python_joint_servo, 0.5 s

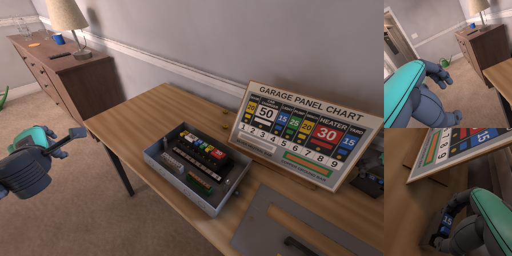R joints 6 60 20 57 90 -79 -78, 385 -629 63, 1 -1 -100, 81 58 0, 42, tips 15 17 125, 24 74 126, 6 74 125, -10 41 66, -21 39 60. L joints 2 71 -16 136 -3 -84 101, 467 359 196, 52 17 -84, -57 -66 -48, 48, tips 15 -15 124, 24 -78 125, 6 -78 125, -10 -40 66, -21 -39 60. Torso joints 288. Base. Camera 122 -5 555, 74 -5 -67, -6 -100 0
right.servo_j([0.103, 1.052, 0.347, 0.990, 1.572, -1.387, -1.355])
right.gripper.move(0.042)
right.move_thumb(0.015, 0.017, 0.125)
right.move_index(0.024, 0.074, 0.126)
right.move_middle(0.006, 0.074, 0.125)
right.move_ring(-0.010, 0.041, 0.066)
right.move_little(-0.021, 0.039, 0.060)
left.servo_j([0.044, 1.244, -0.280, 2.376, -0.057, -1.470, 1.771])
left.gripper.move(0.048)
left.move_thumb(0.015, -0.015, 0.124)
left.move_index(0.024, -0.078, 0.125)
left.move_middle(0.006, -0.078, 0.125)
left.move_ring(-0.010, -0.040, 0.066)
left.move_little(-0.021, -0.039, 0.060)
torso.move(0.288)
base.move(0.000, 0.000, 0.000)

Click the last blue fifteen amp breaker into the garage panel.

right.servo_j([0.110, 1.051, 0.340, 0.986, 1.570, -1.385, -1.355])
right.gripper.move(0.024)
right.move_thumb(0.017, 0.045, 0.118)
right.move_index(0.022, 0.059, 0.122)
right.move_middle(0.005, 0.060, 0.121)
right.move_ring(-0.010, 0.041, 0.063)
right.move_little(-0.021, 0.039, 0.057)
left.move_index(0.024, -0.077, 0.125)
left.move_little(-0.021, -0.039, 0.059)
